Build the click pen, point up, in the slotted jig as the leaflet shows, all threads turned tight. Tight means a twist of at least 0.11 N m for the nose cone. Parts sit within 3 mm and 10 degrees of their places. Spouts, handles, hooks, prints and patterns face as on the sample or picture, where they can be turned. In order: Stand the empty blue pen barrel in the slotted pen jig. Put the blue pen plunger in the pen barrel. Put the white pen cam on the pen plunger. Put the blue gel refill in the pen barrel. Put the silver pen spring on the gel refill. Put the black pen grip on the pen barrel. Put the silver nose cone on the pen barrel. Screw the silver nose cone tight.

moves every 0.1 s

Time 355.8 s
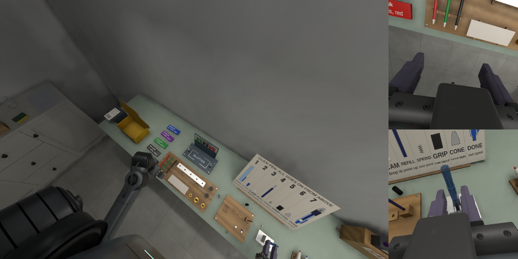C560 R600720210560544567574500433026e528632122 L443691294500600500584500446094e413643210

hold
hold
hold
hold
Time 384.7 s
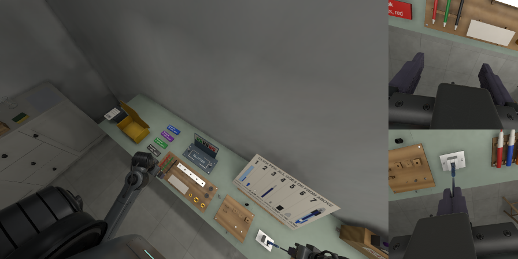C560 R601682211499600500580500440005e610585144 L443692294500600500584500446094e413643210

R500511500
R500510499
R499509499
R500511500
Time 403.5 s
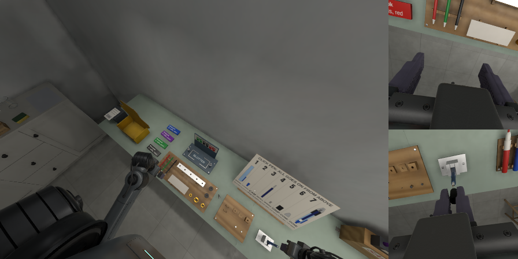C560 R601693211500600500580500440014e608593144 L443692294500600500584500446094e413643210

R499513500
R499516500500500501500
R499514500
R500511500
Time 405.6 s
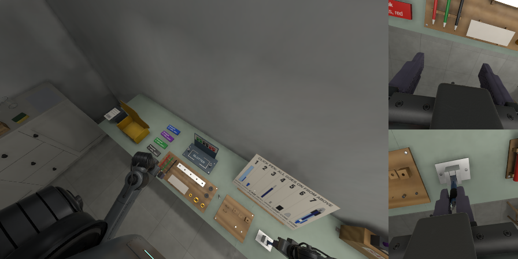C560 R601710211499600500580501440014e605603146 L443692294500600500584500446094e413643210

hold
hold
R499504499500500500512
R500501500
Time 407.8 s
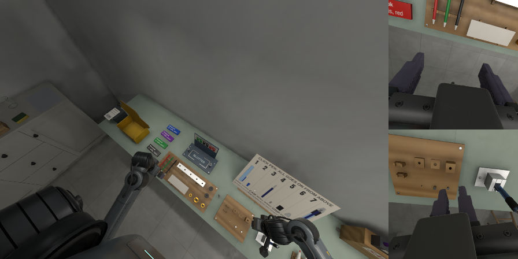C560 R577709232500600497595499470020e603618170 L443691294500600500584500446094e413643210

R466518531498486500500e490515546
R466518531499487500500e486514545
R467518532499487500500e481516542
R466519531499486501500
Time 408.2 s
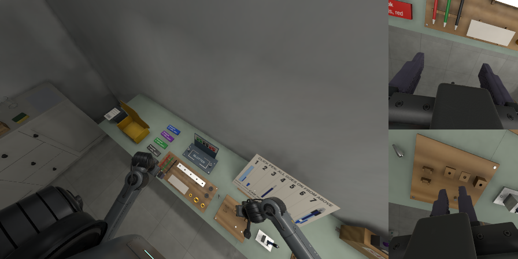C560 R562717246501600495600498491020e596625189 L443692294500600500584500446094e413643210

R466518531499486501500
R467518530498487500500
R468517530498487500500
R470516528499488501500
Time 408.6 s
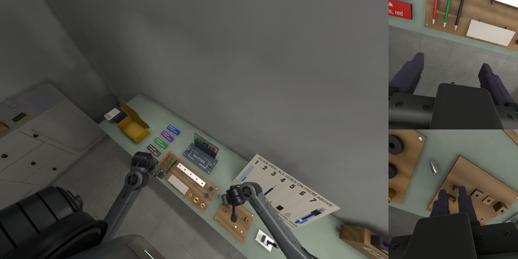C560 R547725260502600492599499512020e584631207 L443692294500600500584500446094e413643210

R477512521500491501500
R485508513500494500500
R493504507
R498501502500499500500
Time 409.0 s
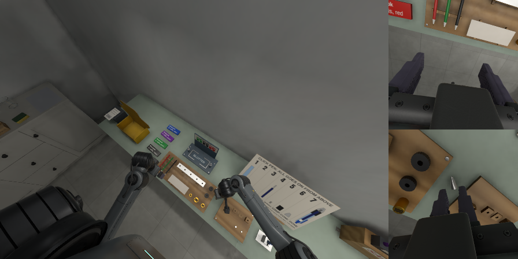C560 R540729266502600492598500521020e576632215 L443692294500600500584500446094e413643210

hold
hold
R500507500
R500514500
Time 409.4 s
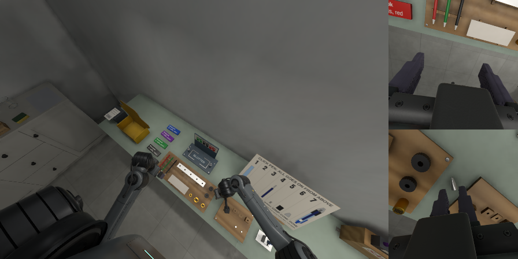C560 R540730266502600492598500522020e576632215 L443692294500600500584500446094e413643210

R500519498500499500500
R501520499
R500517499
R500511500
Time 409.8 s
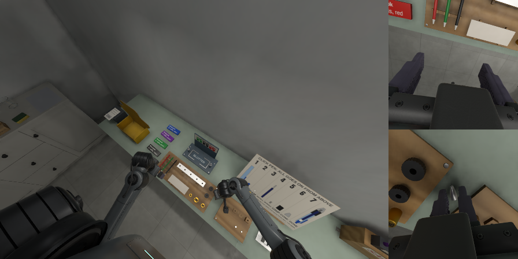C560 R540738266502600491597500523020e573634215 L443692294500600500584500446094e413643210

R500507500
R500504500
hold
R500501500
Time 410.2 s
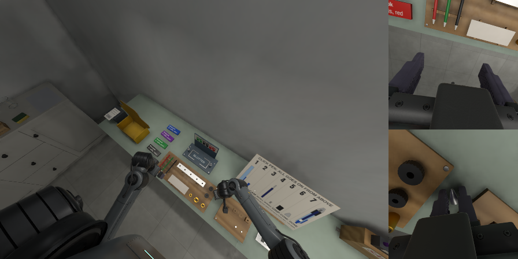C560 R540741266502600491597500523020e572634215 L443692294500600500584500446094e413643210

R500501500500500500490
hold
hold
hold
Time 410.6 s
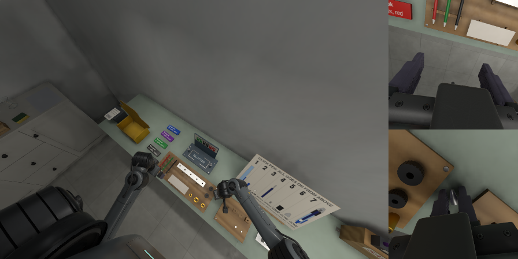C560 R540741266502600491597500523013e572634215 L443692294500600500584500446094e413643210

hold
hold
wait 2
R500491500
R502481499501500500500
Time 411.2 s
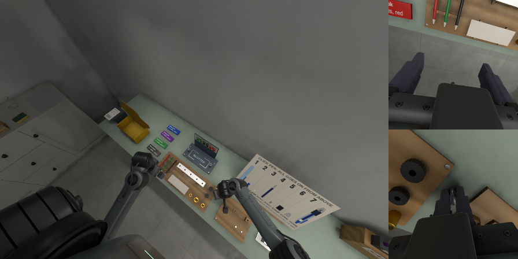C560 R540738266502600492597500523013e572634215 L443692294500600500584500446094e413643210

R509475494507501499500e528493480
R516473487513502498500
R523474479519504498500
R527475476523504498500
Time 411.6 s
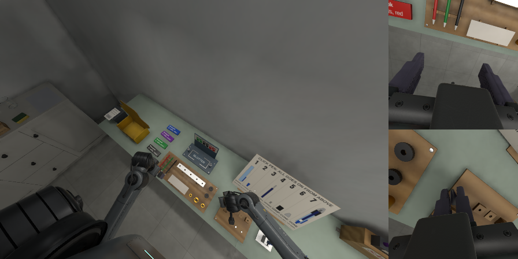C560 R548727260505599514598493518013e588630199 L443692294500600500584500446094e413643210

R527476476523504499500
R525477478522504500500
R523478479522504500500
R524477478522504499500e511477441
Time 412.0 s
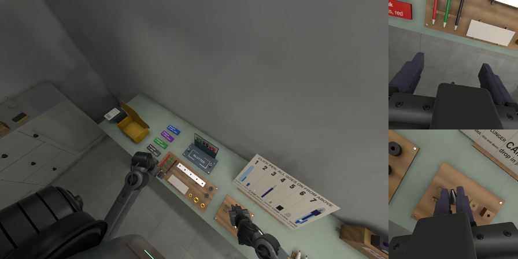C560 R559716250507589544599488509013e603617172 L443692294500600500584500446094e413643210

R527476478523504499500e501483441
R530475476525503499500
R532472474527503499500
R533471473527504500500
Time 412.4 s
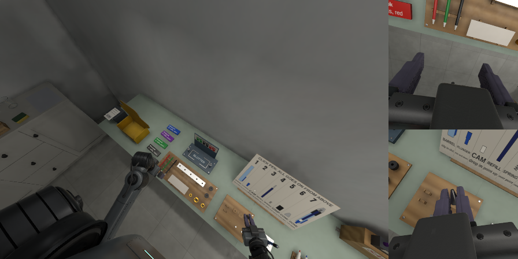C560 R571705239510568573599487498013e604608150 L443691294500600500584500446094e413643210

R532473472527503500500
R532477471528502500500
R532481470527502501500
R531487469527502501500
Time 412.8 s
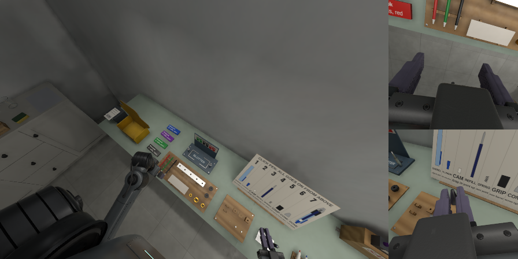C560 R585695227512535593599492490013e602604141 L443691294500600500584500446094e413643210

R531491469527501501500
R528496470526500501500
R525499472523500501500e463543496
R518502479517500501500e460538492
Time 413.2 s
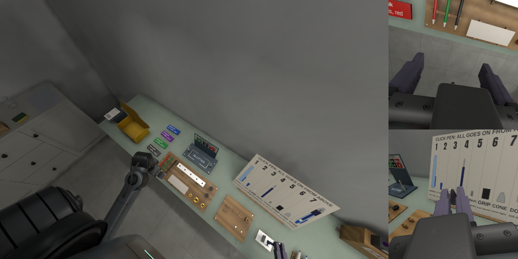C560 R597693215511501599599498489013e591618139 L443691294500600500584500446094e413643210

R512504483511500501500e462530491
R508503489507500501500e471521494
R505502493504501500500e481513496
R503501496e489507497
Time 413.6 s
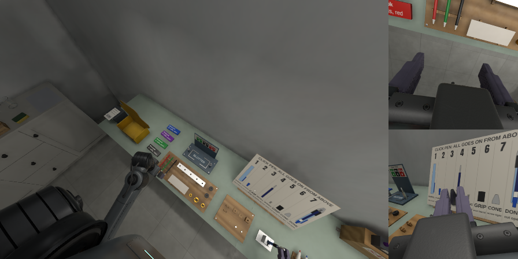C560 R600694211512491599599500488013e579627136 L443691294500600500584500446094e413643210

R501501498501500500500e493503498
R501501499
hold
hold
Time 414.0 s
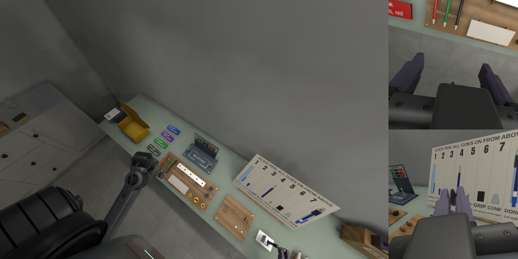C560 R600695210512490599599500488013e577629136 L443691294500600500584500446094e413643210

R500505501
R500510501501500501500
R500511501
R500510500e483512505
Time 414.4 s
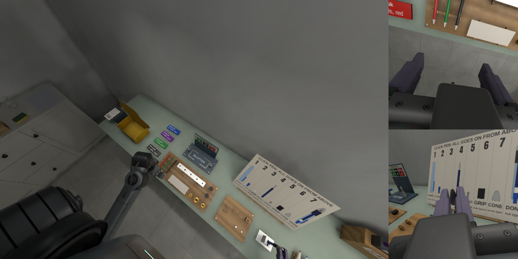C560 R600698211512490599599501488013e572633139 L443691294500600500584500446094e413643210

R501509500e485510504
R500509499e487509505
R500507500e491507504
R500505500e494504502
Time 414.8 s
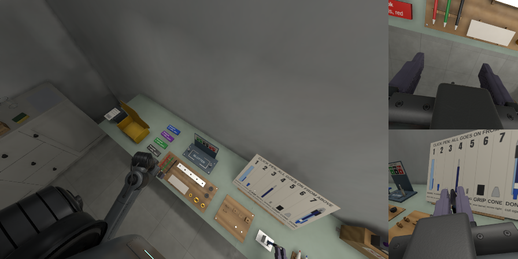C560 R600702211512490599599501488013e566637140 L443692294500600500584500446094e413643210

R500504500e496502500
Re497501499
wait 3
R500500500500500500500
hold
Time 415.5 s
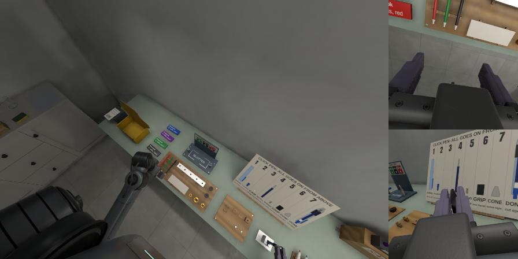C560 R601702211512489599599501488013e565638140 L443692294500600500584500446094e413643210

hold
hold
R500500500500500500513
hold
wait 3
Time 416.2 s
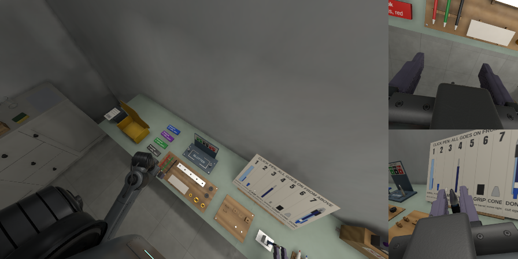C560 R601702211512489599599501488026e565638140 L443692294500600500584500446094e413643210

hold
hold
hold
R500500501495500500500
R500501501489500501500e537466476
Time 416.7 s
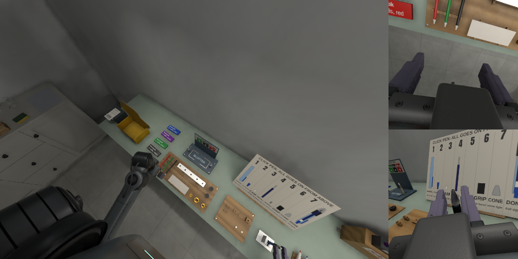C560 R600702211512494599599501488026e568635139 L443691295500600500584500446094e413643210

R502501498485500502500
R499502499484500502500
R499502501482500502500
R500502501480499503500
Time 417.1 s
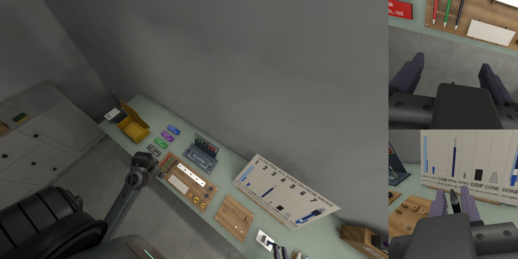C560 R600703211512520597599501487026e586617131 L443691294500600500584500446094e413643210

R501502500477499503500
R500502501476500503500
R499502501474500503500
R499502500472499504500
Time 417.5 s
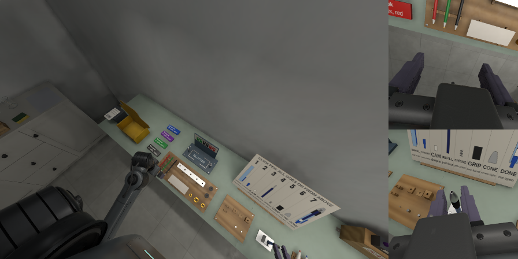C560 R600704211510555583599500488026e599597131 L443691294500600500584500446094e413643210

R500501500471498504500
R500502500471496503500
R499503500472488502500
R499502499473479500500
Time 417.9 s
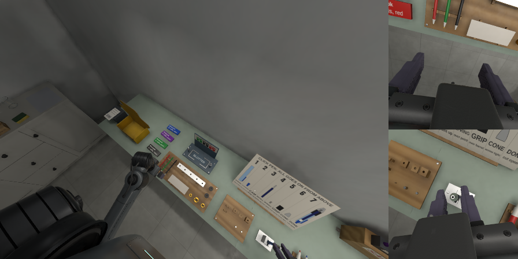C560 R600705211500585553600500501026e606582134 L443691294500600500584500446094e413643210

R500501498474473498500
R500501498476468496500
R499501499479463494500
R499501500483458492500
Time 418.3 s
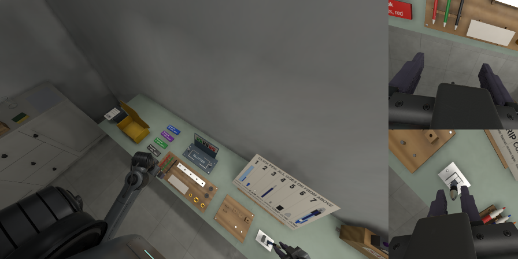C560 R600705210490598519587499550026e608586139 L443691294500600500584500446094e413643210

R500502500486453491500
R500502500489450490500
R499501501494449491500
R499501500497450493500
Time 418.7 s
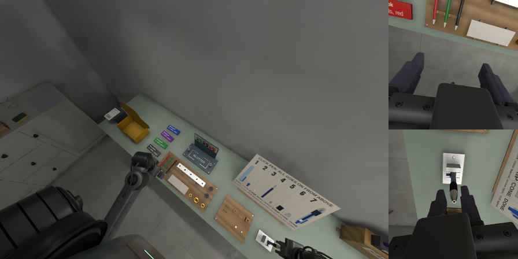C560 R600705210498600501529499596026e609595146 L443691294500600500584500446094e413643210

R500501500498454496500
R500501501499457499500
R500501501500462500500
R499501500500467501500e502497503
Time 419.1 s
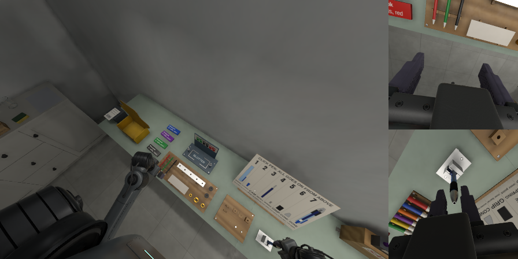C560 R600706210500600500468500595026e609596148 L443691294500600500584500446094e413643210

R499500500500472501500
R501500500500477500500
R500500499500486500500
hold
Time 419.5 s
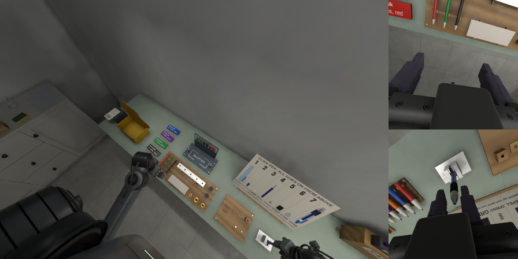C560 R600706210500600500442500582026e610595148 L443692294500600500584500446094e413643210

hold
hold
R500500500500500500483
hold
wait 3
